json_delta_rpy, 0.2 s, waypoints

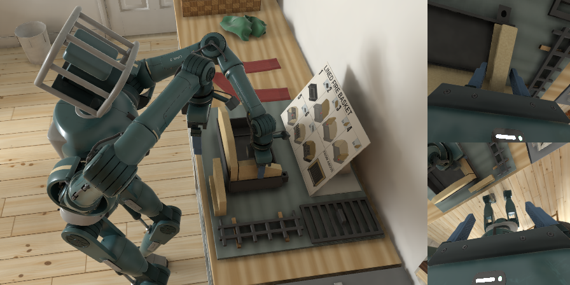R 346 -67 443, 0 0 -100, 0 -100 0, 110. L 510 90 125, 0 0 -100, 26 -97 0, 50. Base. Camera 482 -799 1225, -9 67 -74, 99 13 -1

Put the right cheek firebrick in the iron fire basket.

{"left": {"position": {"x": -0.1, "y": 0.0, "z": 1.0}, "rotation": {"roll": 0.0, "pitch": 0.1, "yaw": 0.0}}}
